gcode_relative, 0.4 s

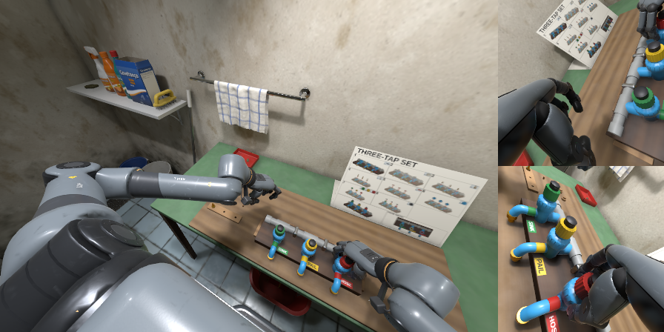R 415 -150 103, 0 0 -100, 70 71 1, 36, tips 16 21 123, 26 74 125, 6 72 124, -13 42 56. L 462 165 182, 1 0 -100, -81 58 0, 22, tips 18 -20 108, 26 -73 109, 6 -44 75, -13 -40 66. Base. Camera 123 39 702, 63 35 -70, 48 -88 0

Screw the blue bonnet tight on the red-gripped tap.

T1 G91 G1 X-1.2 Y-0.9 Z-1.3 A0.1 B0.3 C-41.0 S20.8
T2 G91 G1 X0.0 Y0.0 Z0.0 A0.0 B0.0 C0.0 S21.8
